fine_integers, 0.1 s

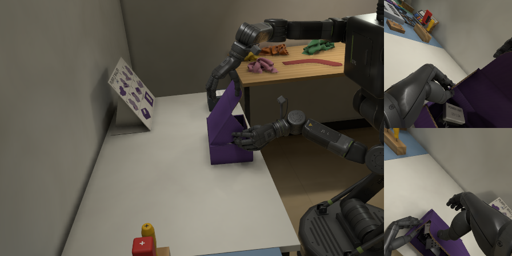R 600 89 1071, -2 0 -100, 98 22 -2, 70, tips 15 4 124, 21 89 126, 4 89 125, -13 90 121, -28 91 108. L 571 118 917, 85 -48 -24, -49 -87 0, 1, tips 16 -36 125, 26 -51 126, 4 -52 125, -12 -49 121, -28 -49 109. Base. Camera 729 1254 1546, 0 -89 -45, -99 5 -10
60018,8867,107076,-19549,-24359,158,7030,1472,387,12437,2117,8899,12572,381,8934,12516,-1268,8977,12145,-2772,9057,10848,57133,11794,91740,21769,-5685,17090,63,1599,-3589,12474,2557,-5104,12597,412,-5200,12478,-1246,-4913,12055,-2765,-4860,10885,0,0,0

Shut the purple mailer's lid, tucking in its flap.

58214,9820,104552,-19384,-24146,901,7076,1462,311,12428,2113,8897,12574,383,9009,12537,-1262,8949,12127,-2713,9070,10881,57153,11796,91602,21717,-5779,17080,0,1184,-5507,11813,2057,-4104,12197,412,-4900,12278,-1236,-4931,12093,-2745,-4772,10849,14,15,2
